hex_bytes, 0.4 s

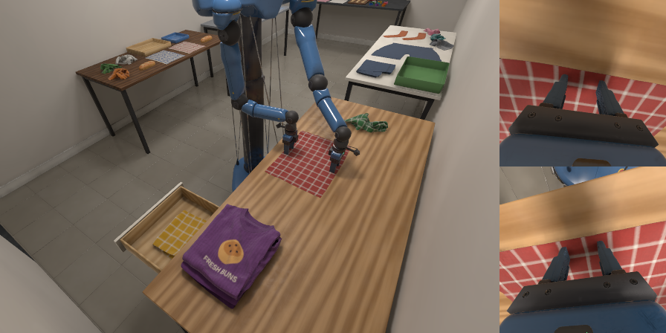R 200 983 1187, 0 100 0, 57 0 82, 54. L 434 984 1026, 0 100 0, -57 0 -82, 55. Base. Camera 1798, -3 68 73, 100 4 0

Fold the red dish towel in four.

8037FE8238008008007E67FC8028118127F27FE821800800800
